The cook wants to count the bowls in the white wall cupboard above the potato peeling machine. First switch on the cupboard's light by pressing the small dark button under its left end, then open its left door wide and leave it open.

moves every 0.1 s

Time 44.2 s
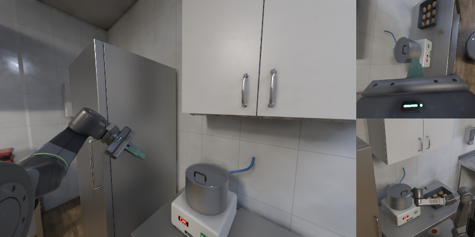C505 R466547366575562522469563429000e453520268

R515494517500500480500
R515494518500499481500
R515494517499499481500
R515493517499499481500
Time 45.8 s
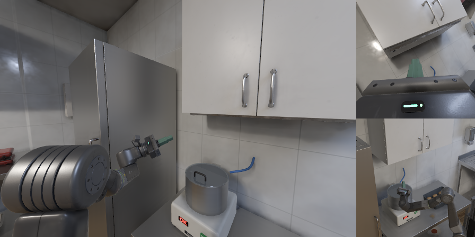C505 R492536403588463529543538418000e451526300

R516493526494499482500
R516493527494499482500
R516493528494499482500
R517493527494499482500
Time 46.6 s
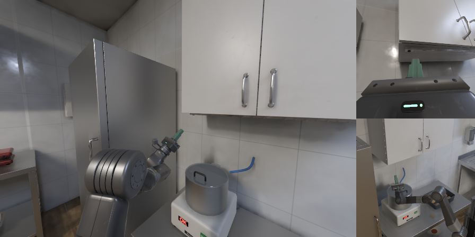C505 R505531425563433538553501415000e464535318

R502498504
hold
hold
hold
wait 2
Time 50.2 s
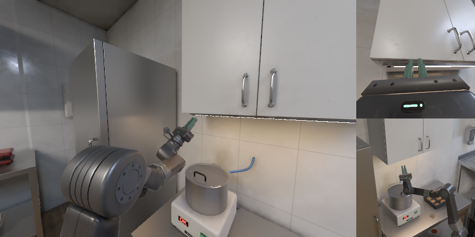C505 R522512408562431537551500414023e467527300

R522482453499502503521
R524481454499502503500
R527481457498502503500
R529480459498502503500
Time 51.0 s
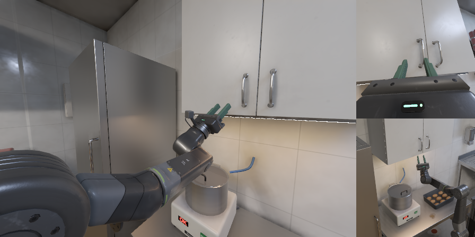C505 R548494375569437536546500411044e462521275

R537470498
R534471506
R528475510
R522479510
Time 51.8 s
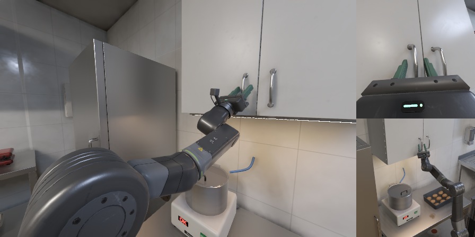C505 R569477379570438536546500411044e473524284

hold
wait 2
R498499500
R497499501
hold
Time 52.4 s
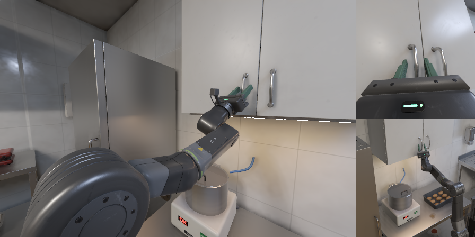C505 R568477379570438536545500411044e473524284

hold
hold
R499499499500500500460
R498499499500500500460
R498500499500500500460
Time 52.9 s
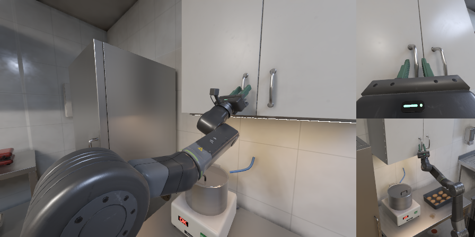C505 R568477379570438536545500411021e473524284

R498500499500500500468
hold
hold
R495499498
R491499494501501500500
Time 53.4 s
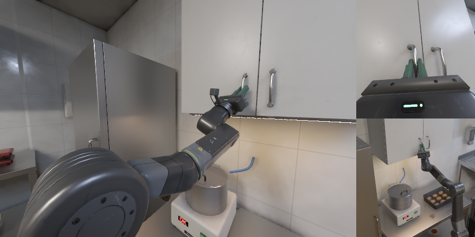C505 R568477379570439536545500411012e473524284

R484499488501502500500
R476499482501502500500
R467499476501502500500
R459499473501503500500
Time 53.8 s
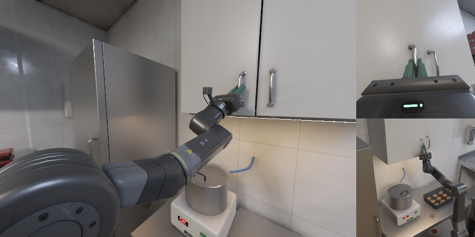C505 R560477372572439534542499409012e465522277

R454499473501504499500
R451499475501504499500
R449499478501504499500
R447499481501505500500
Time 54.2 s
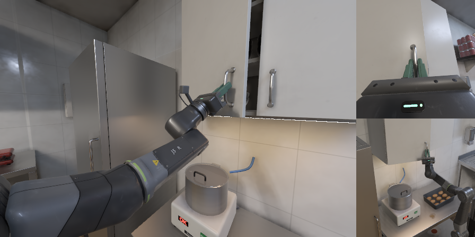C505 R540477360574439529536499407012e453520264

R446499484501505500500
R445499488501504499500
R444499492501504499500
R444499495500504499500
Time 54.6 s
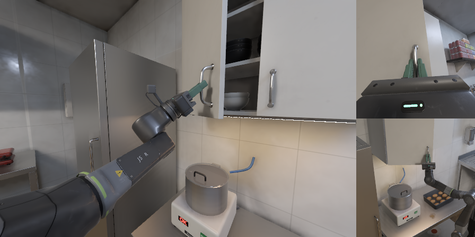C505 R517477354576439522528500404011e449521254

R444499499500504499500
R444499503500504499500
R445499507499504500500
R445499510499504500500
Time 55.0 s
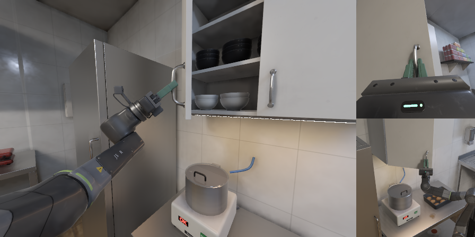C505 R494477354577439515521501402012e454521254

R446499514499504500500
R447499518499503499500
R448499521499503499500
R449499525498504500500
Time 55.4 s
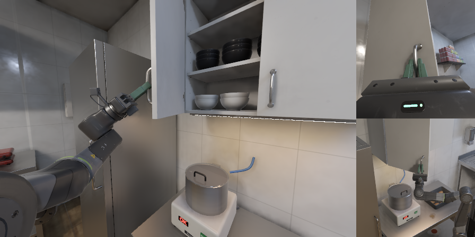C505 R471477360578438510514502401012e454520268

R451499528498504500500
R453499531499504500500
R456499534499504500500
R459499536498504500500
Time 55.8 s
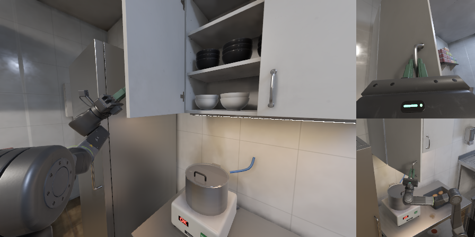C505 R451477372579439504506502400012e446523289

R464499536498503500500
R469499534498503500500
R476499530499503500500
R481499525499502500500
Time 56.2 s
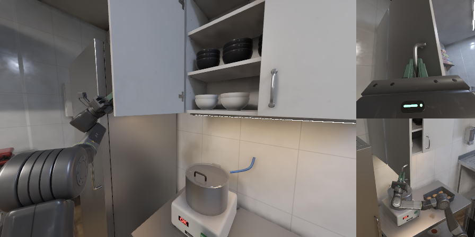C505 R437477386578438499500501400012e436532309

R487499519498501501500
R491499513499501501500
R495499508
hold
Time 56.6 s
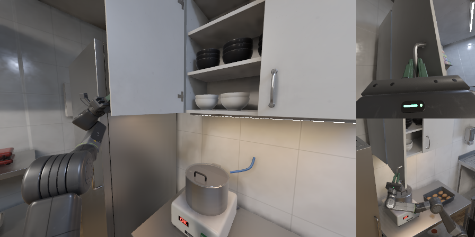C505 R432477393579438498498501400012e431538319

hold
hold
R501499499499500500518
hold
hold
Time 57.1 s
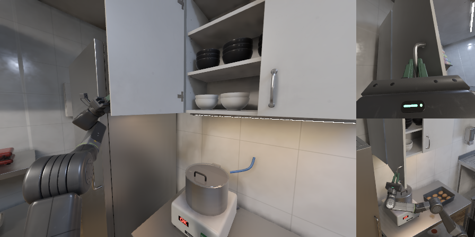C505 R432477393579438498498501400012e431538319

hold
hold
hold
R496502498
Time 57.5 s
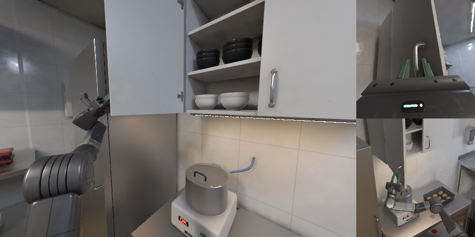C505 R432477393579438498498500400030e431538319

R489507498
R481514498
R475519498500499500500
R471522499500497500540
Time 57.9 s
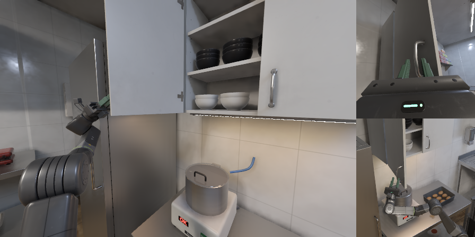C505 R423484393579438500499500400030e427539320

R469523499500495500500
R472521498500494500500
R479516498500495500500
R487510498
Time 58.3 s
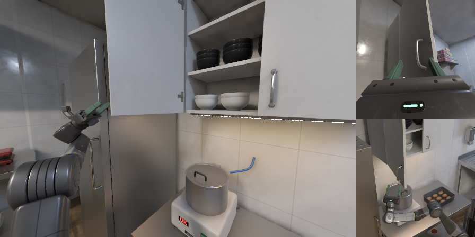C505 R412493393578438506507500400070e422541319

hold
hold
hold
hold
hold
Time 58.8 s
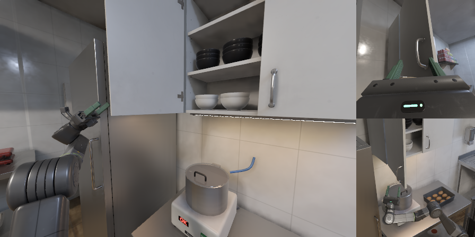C505 R411493393579438506507500400070e421541319

hold
R502499498
hold
R502499497
hold
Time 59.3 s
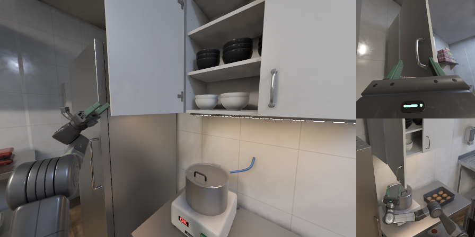C505 R412493393579438506507500400070e422541319

hold
hold
hold
hold
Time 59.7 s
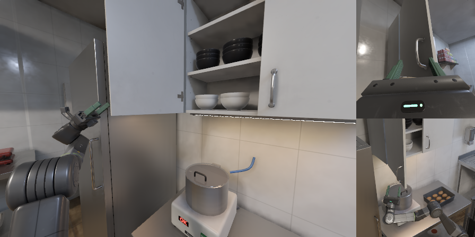C505 R412493393579438506507500400070e422541319

hold
hold
hold
hold
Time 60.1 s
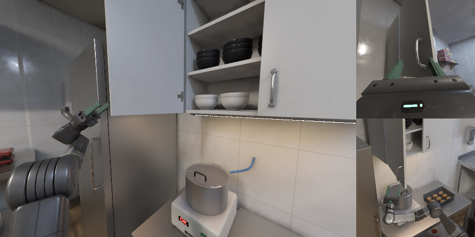C505 R412493393579438506507500400070e422541319

done
